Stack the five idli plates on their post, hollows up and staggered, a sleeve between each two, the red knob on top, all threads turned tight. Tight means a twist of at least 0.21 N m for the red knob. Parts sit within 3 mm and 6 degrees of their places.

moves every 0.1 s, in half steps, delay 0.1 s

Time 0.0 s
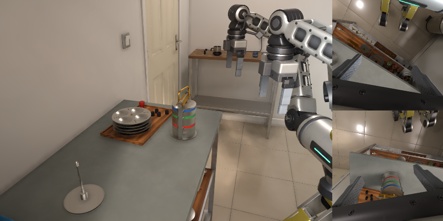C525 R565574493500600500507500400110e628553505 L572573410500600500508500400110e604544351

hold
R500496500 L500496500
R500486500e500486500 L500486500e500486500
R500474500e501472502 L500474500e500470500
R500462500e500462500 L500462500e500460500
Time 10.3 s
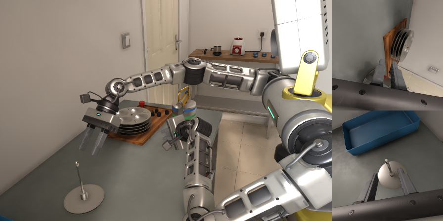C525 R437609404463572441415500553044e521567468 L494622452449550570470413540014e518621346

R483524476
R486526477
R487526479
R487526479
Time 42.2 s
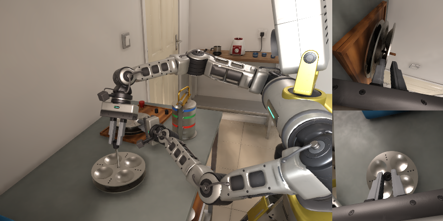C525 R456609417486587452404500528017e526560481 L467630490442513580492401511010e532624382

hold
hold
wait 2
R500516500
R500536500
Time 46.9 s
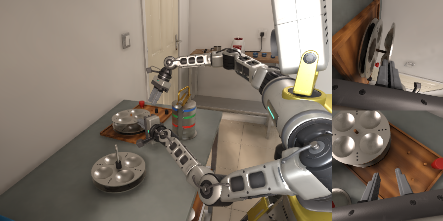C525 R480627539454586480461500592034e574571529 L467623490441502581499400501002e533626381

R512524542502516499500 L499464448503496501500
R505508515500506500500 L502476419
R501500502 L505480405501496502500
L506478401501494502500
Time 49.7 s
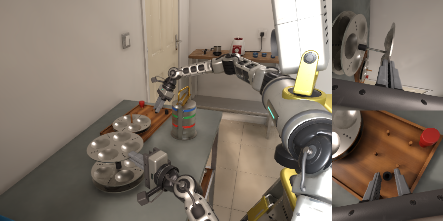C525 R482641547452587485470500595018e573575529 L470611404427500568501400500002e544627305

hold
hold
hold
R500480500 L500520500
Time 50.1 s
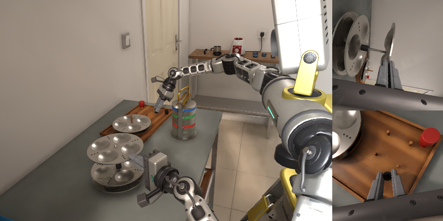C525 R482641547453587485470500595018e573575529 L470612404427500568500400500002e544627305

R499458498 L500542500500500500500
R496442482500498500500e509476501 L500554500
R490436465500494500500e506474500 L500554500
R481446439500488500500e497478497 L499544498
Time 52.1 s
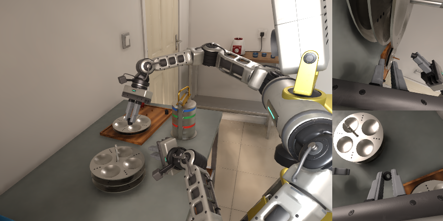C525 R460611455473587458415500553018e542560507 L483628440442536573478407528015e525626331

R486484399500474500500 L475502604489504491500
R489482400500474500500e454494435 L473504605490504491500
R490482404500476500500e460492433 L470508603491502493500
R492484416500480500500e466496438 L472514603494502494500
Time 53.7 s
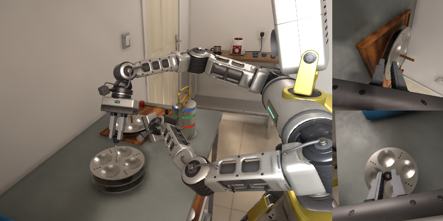C525 R456606418486587452404500528018e526559481 L468637488449550570471413540015e521611382

R500512494 L491504511
R500514500
R501514502 L498498501
R500512500 L498490501509500507500
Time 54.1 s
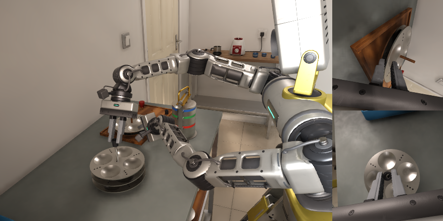C525 R456609417486587452404500528018e526560481 L467637489449550570471413540015e522609384

L498480501519500512500
L499476503522500516500
L497476503525500517500
L498480505525500517500
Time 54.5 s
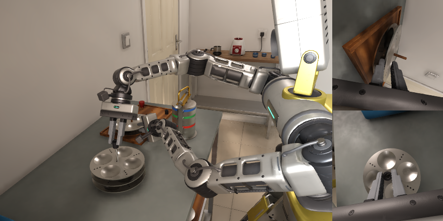C525 R456609417486587452404500528018e526561481 L467632490444529577482404523015e524616381

L497486503520500516500
L499494503512500511500
hold
hold
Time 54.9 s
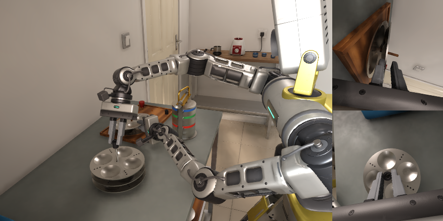C525 R456609417486587452404500528018e526560481 L466630490442520579489402516015e528620381

hold
L500500500500500500485
hold
hold
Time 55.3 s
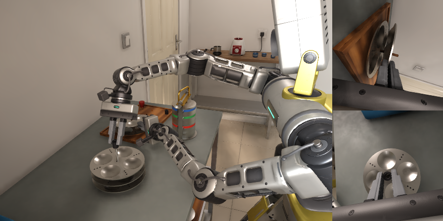C525 R456609417486587452404500528018e526560481 L466631490442520579488402516003e528620381

hold
hold
hold
R500518500
R500538500
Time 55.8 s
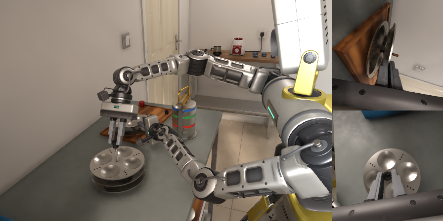C525 R456610417486587452404500528018e525561481 L466631490442520579488402516003e528620381

R500552500
R500556500
R500544500
R500528500
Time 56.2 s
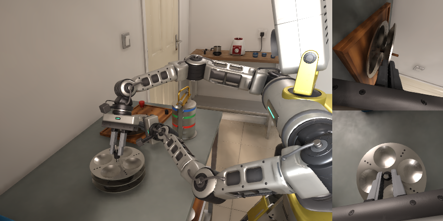C525 R456621417486586452404500528018e525567482 L466631490442520579488402516003e528620381

R500514500
R500504500500500500516
R500500500
hold
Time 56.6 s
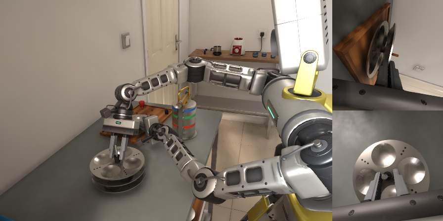C525 R456623417486586452404500528034e525568482 L466631490442520579488402516003e528620381

hold
R501498502
R504488511
R508478525
R511474532
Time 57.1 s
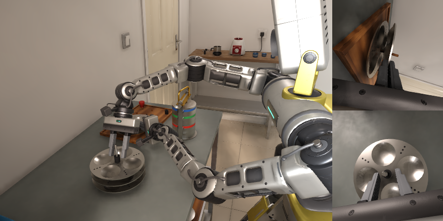C525 R457621420486586452404500528034e526566485 L466631490442520579488402516003e528620381

R511470538502502499500
R509462556502514499500
R509456575502528499500e537458553
R511454587502534499500
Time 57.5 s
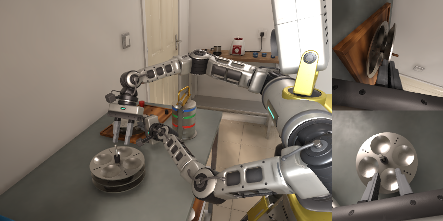C525 R459613432481587455408500539034e532560494 L466631490442520579488402516003e528620381

R512456591502534499500
R516462594501534497500
R519466597501536497500
R523472598502536499500
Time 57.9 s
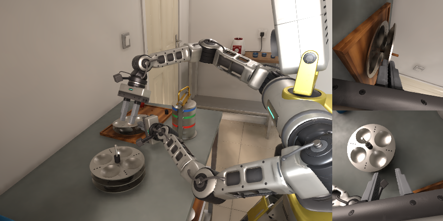C525 R462604453470588462422500562034e543553507 L466631490442520579488402516003e527620381

R526478599502536499500 L500496500
R528486600501534497500e562488544 L500486500508500506500
R530492600500534500500 L499472498517500511500
R532500599500534500500 L501462497522498516500
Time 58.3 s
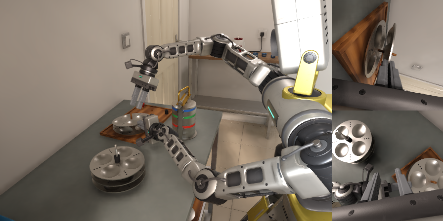C525 R468600476461588472442500581034e557551517 L466627490442513580492401510003e530622381

R535508600500534500500 L501460496522498516500
R536512598500534500500 L500460487514500510500e505514490
R537518595500534500500 L501456472504498505500
R536526593500534500500 L504454446501492502500
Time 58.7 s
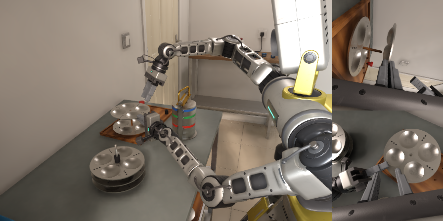C525 R476603498455588483465500594034e571556526 L466618487440500580500400500003e531626379

R538534593500534500500 L509456423502488499500
R538540591501534502500 L509462410503488501500
R537544589501534502500 L507466404501490502500
R536550585500534500500 L504470401501492502500
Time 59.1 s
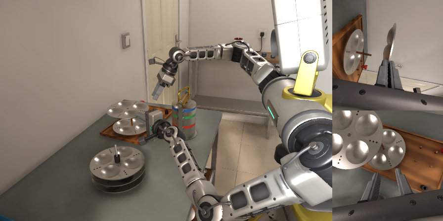C525 R485611518451587495491500600034e583564531 L469609468433500575500400500003e529631362

R535556583500536500500 L501474400
R534560579501536502500 L501478400503496501500
R532562576501534502500 L501480400
R527558565502530499500 L499484399
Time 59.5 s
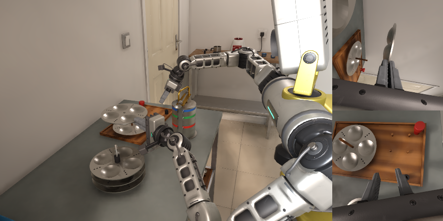C525 R492625536451587509518500598034e591572532 L470604446431498572501400499003e528632342

R521550550502524499500 L498488397
R512528528500514500500 L500492396500498500500
R503508509500504500500 L501494398500496500500
L501500398
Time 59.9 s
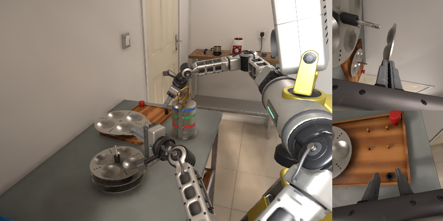C525 R495631543452587514529500596034e593573532 L470602423430499572501400499003e531628320

L500506403500496500500
L502508419500494500500
L503510440499494498500
L500508468
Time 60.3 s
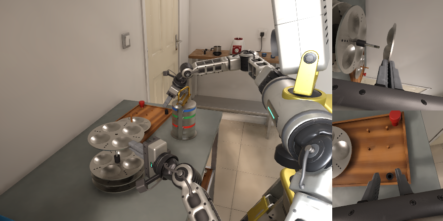C525 R495631543452587515529500596034e593573532 L471604405428500569500400500003e540624304

L499502490500498500500
hold
hold
R503518501 L496518501
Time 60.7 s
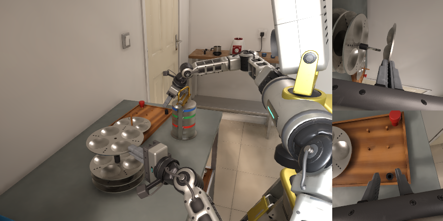C525 R495631543452587515529500596034e593573532 L471604404427500569500400500003e541623303

R504538501 L494534500
R504546501 L496530499
R500538500e494510502 L499516498
R500522500e499510503 L498510501501498502500
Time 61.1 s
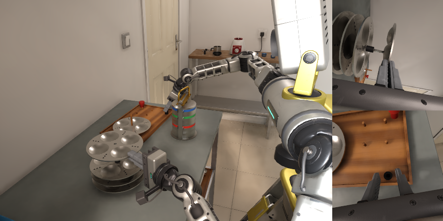C525 R496640543452587515529500596034e592575532 L470610404427500569500400500003e543626304

R500508500500500500466e501504502 L497508503
Re498500501 L498510501
L500512500
hold
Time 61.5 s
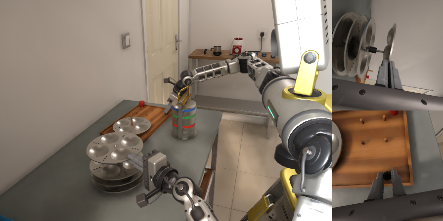C525 R496641543452587515529500596018e592575532 L470612404427500568500400500003e545628305

L500500500
hold
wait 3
R500480500 L500518500
R499460498 L500536500
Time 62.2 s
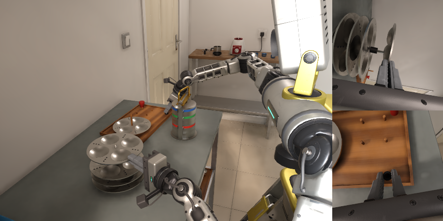C525 R495639543452587515529500596018e592575532 L470614404427500568500400500003e546629306

R490442484500494500500 L500538500
R481432469500486500500 L500530500
R466440444500476500500 L500516500
R455454425500468500500 L500504500500500500511
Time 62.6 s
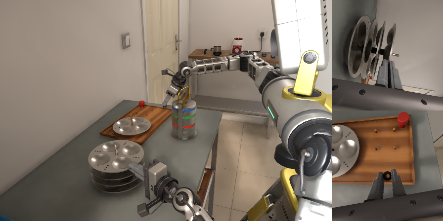C525 R491626536451587509519500598018e590573532 L470621404427500568501400500003e550632307

R450464416500464500500
R449470414500462500500 L501500497
R451472413500462500500 L511500490
R450470411500464500500 L522500484
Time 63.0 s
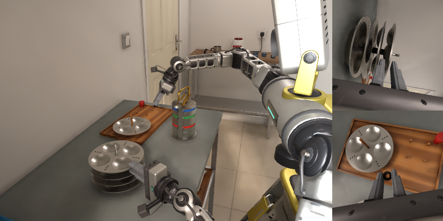C525 R480619517450587495490500599018e579569530 L471621403427500568500400500014e550632306

R452470411498464501500e440472480 L539506495496504495500
R455472407498464501500e442476478 L548512517493508492500
R457474407501464502500e440480474 L548512553487508487500
R459478404500464500500 L539512582483506482500
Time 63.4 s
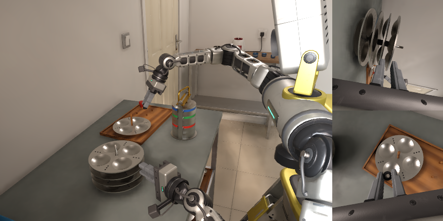C525 R470613496454587482463500593018e565564525 L480623408430508571495400506014e550630305

R462478403500464500500 L526510595481504481500
R466482402500464500500 L517506598481502483500
R472484400500464500500 L509504599481500483500
R474486399500464500500 L502504599481498483500
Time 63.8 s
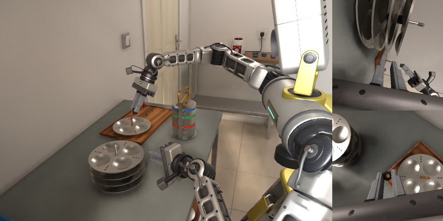C525 R463608474461587470438500579018e551562517 L484624429433527569481404520014e535632324

R478488400500464500500 L496504599483498482500
R484490398500464500500 L490508599483500482500
R488492396500464500500e449496446 L485512596484502484500
R488494398500464500500e449496439 L480514596485504486500
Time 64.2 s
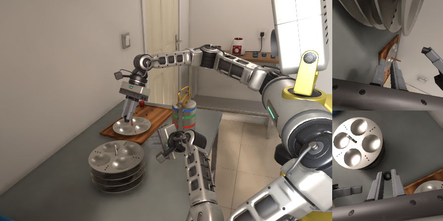C525 R459606451471587460419500558018e539561505 L482626451438544564470410532014e524628349

R493496399498464501500 L477518593487504487500
R495496400498464501500 L472524592487506487500
R497498412500468500500 L469530589488510489500
R498498427501474502500 L467532583490514491500
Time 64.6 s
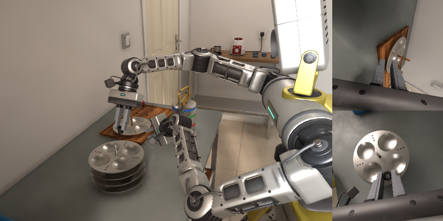C525 R458605429483587453406500534018e529562491 L476631472445556562464417543014e521619370

R498500458499486503500 L469532570493514492500
L476528553494510496500
L484518529497506499500
hold
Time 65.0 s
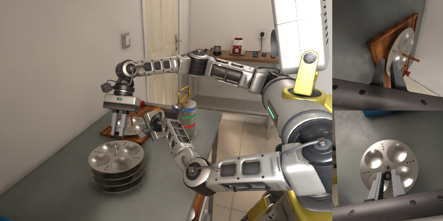C525 R457605424485586452404500528018e527563487 L471637484453562563464421550014e522611382

L497500497502500499500
R500500500
R499500498 L497502503
R498500488 L491508510
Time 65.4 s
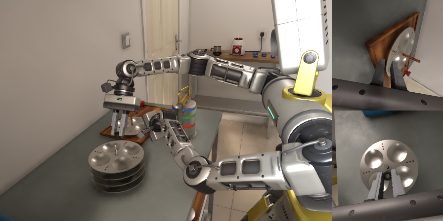C525 R457605424485586452404500529018e527563487 L471637484453561564464421550014e522611382

R494502477 L487512517
R494504470 L487514517
R494506470 L488512515
R496508482 L489508512e501482516
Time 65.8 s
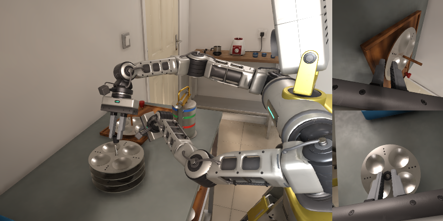C525 R456606418485587452404500528018e525563482 L468640488453561564464421549014e523609387

R498512494 L491502511e498478513
R500514500499500498500
R500514500 L499498503
R500510500 L498486501511500507500
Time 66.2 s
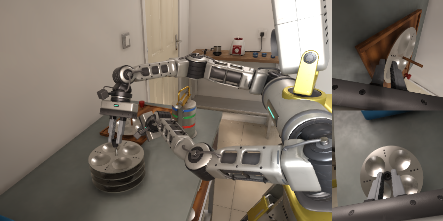C525 R456609417486587452404501529018e525565482 L467640489453561564464421549014e523606389

L498472501522500516500
R500500500 L498468501528500520500
L497468503528500520500
L496474506528500520500
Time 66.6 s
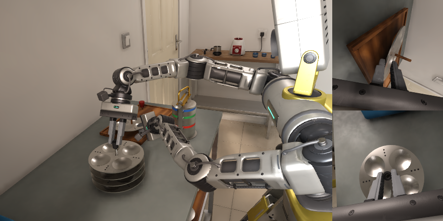C525 R456609417486587452404500529018e525565482 L466633490446541573475409533014e523613383

L496480506525500519500
L497490503514500510500
hold
L501500502501500502500
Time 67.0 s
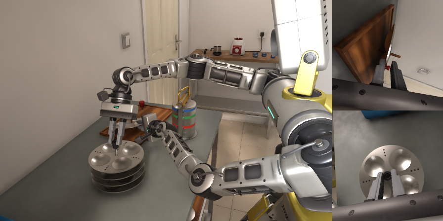C525 R456609417486587452404500529018e525565482 L466631491443528578483404522014e525617382

L500502500501500502486
hold
L500500500
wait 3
R500518500
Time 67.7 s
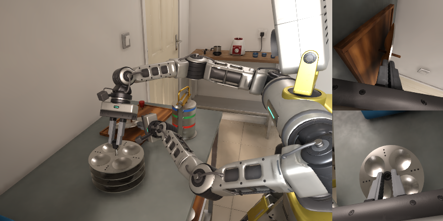C525 R456609417486587452404500528018e525565482 L466631491443527578484404522002e526618382

R500536500
R500538500
R500528500
R502514499
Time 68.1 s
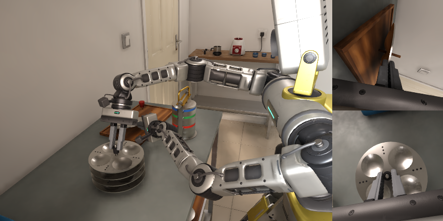C525 R456616417486587452404500529018e525568483 L466631491443527578484404522002e526618382

R500504500500500500517
R500500500
hold
hold
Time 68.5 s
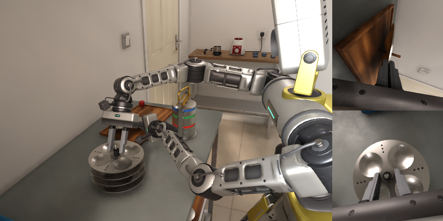C525 R456617417486587452404500528035e525569483 L466631491443527578484404522002e526618382

R501498502
R502488512
R507478525
R511474532
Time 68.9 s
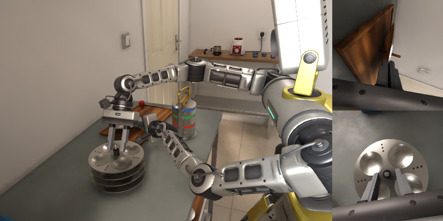C525 R457614420486587452404500529035e526568485 L466631491443527578484404522002e526618382

R509474539500502500512
R500484561500514500500e523482541
R491496585500528500500
R487502598500536500500
